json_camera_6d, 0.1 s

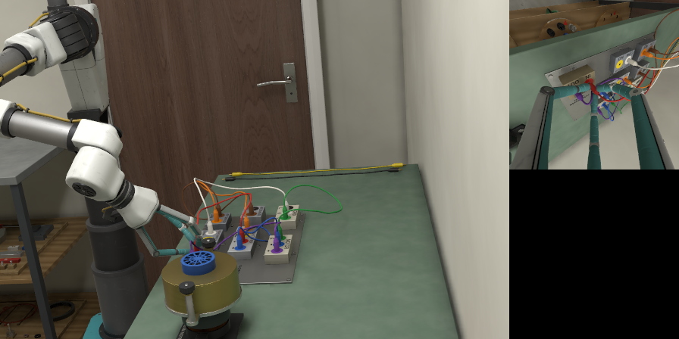R -130 160 1479, 61 52 60, 48 -84 24, 13, tips 0 -16 200, 9 7 198, -10 6 199. Base. Camera 664, -11 -94 -31
{"arm": {"position": [-0.130, 0.160, 1.479], "rotation": [-0.629, -0.140, 0.765, 0.482, -0.842, 0.243], "gripper": 0.013, "thumb": [0.000, -0.016, 0.200], "index": [0.009, 0.007, 0.198], "middle": [-0.010, 0.006, 0.199]}, "base": [0.000, 0.000, 0.000]}

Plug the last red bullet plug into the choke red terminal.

{"arm": {"position": [-0.132, 0.162, 1.477], "rotation": [-0.724, -0.102, 0.682, 0.413, -0.857, 0.310], "gripper": 0.000, "thumb": [0.000, -0.016, 0.199], "index": [0.001, 0.004, 0.196], "middle": [-0.001, 0.004, 0.196]}, "base": [0.000, 0.000, 0.000]}
